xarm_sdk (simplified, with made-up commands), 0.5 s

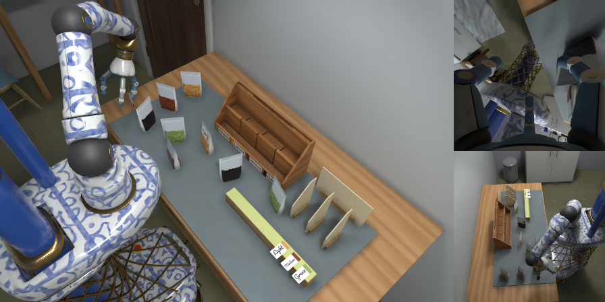R 300 349 178, -48 -13 -87, 53 -83 -17, 102, tips 0 -59 147, 51 29 146, -52 30 147. Base. Camera -39 -634 1078, 41 46 -79, 74 -67 0
arm.set_servo_cartesian([300.2, 348.9, 177.8, -168.7, 27.7, 37.9])
arm.set_gripper_position(611)
arm.move_thumb(0.0, -58.5, 146.8)
arm.move_index(51.5, 29.0, 146.5)
arm.move_middle(-51.6, 29.9, 147.0)
base.move(0.0, 0.0, 0.0)

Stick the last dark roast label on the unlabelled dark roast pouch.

arm.set_servo_cartesian([308.8, 341.3, 139.0, -169.0, 27.9, 37.7])
arm.set_gripper_position(609)
arm.move_index(50.5, 30.1, 146.5)
arm.move_middle(-51.2, 29.8, 147.0)
base.move(-0.1, -0.2, 0.0)
